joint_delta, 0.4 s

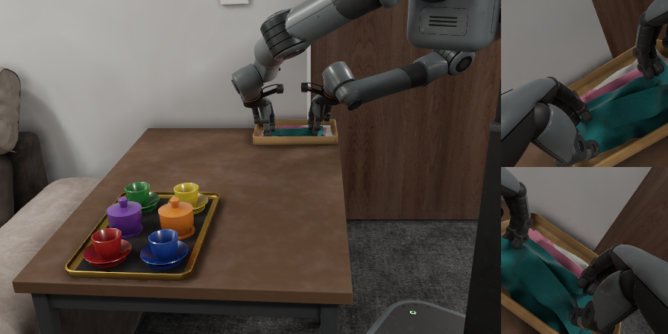R joints 14 23 -59 95 -17 -90 118, 491 -105 38, 17 7 -98, 61 -79 5, 29, tips 17 24 123, 26 69 125, 6 69 124, -13 41 67. L joints 58 26 -79 63 96 -31 -24, 605 -24 37, -12 -13 -98, -51 86 -5, 28, tips 17 -25 123, 25 -69 125, 6 -69 125, -13 -40 67. Torso joints 735. Base. Camera -338 1290 584, 57 -73 -38, -80 -60 -4

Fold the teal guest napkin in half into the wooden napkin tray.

R493507502510498500498501t499499500i500500500m500500500r500500500 L502497501497499499501501t500501500i500500500m500500500r500499500 B500500500
